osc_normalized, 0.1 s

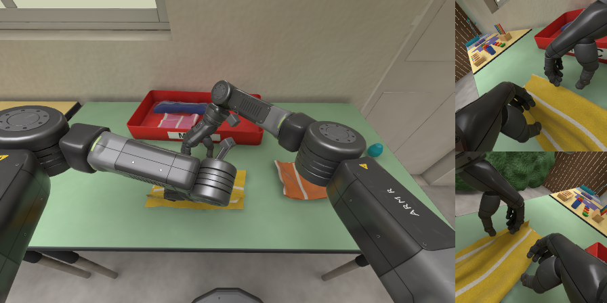R 522 89 53, -20 -3 -98, -33 94 4, 32, tips 15 23 124, 21 70 125, 4 70 125, -12 71 121, -28 74 109. L 416 106 52, 20 -4 -98, -40 -92 -4, 32, tips 15 -23 124, 21 -70 125, 4 -70 125, -12 -71 122, -27 -73 109. Base. Head 0 40. Camera 140 0 515, 68 0 -73, 0 -100 0

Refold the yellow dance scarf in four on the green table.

[-0.011, 0.011, -0.012, -0.001, -0.004, 0.012, 0.33, 0.000, 0.000, 0.000, 0.000, 0.000, 0.000, 0.000, 0.000, 0.000, 0.000, 0.000, 0.000, 0.000, 0.000, 0.000, 0.006, -0.012, -0.009, 0.000, -0.001, 0.014, 0.33, 0.000, 0.000, 0.000, 0.000, 0.000, 0.000, 0.000, 0.000, 0.000, 0.000, 0.000, 0.000, 0.000, 0.000, 0.000, 0.000, 0.000, 0.000, 0.000, 0.000]
